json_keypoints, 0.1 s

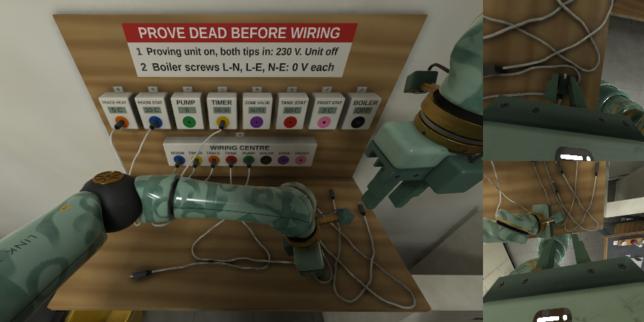R 344 -206 366, 14 2 -99, 8 -100 -1, 32. L 363 -174 116, -6 -42 -90, -99 11 2, 21. Base. Head 0 39. Camera 149 -1 592, 78 0 -63, 0 -100 0
{"right": {"points": [326.9, -208.3, 484.4, 341.5, -180.2, 365.7, 345.8, -232.3, 365.4]}, "left": {"points": [370.3, -123.0, 224.6, 342.8, -171.4, 116.4, 383.2, -175.9, 115.8]}, "base": [0.0, 0.0, 0.000], "head": [-0.001, 0.681]}

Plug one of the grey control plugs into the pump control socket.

{"right": {"points": [326.7, -207.9, 484.4, 341.4, -179.8, 365.8, 345.7, -231.9, 365.5]}, "left": {"points": [371.7, -113.1, 224.2, 344.3, -161.5, 115.9, 384.6, -166.1, 115.4]}, "base": [0.2, 0.0, -0.001], "head": [0.001, 0.680]}
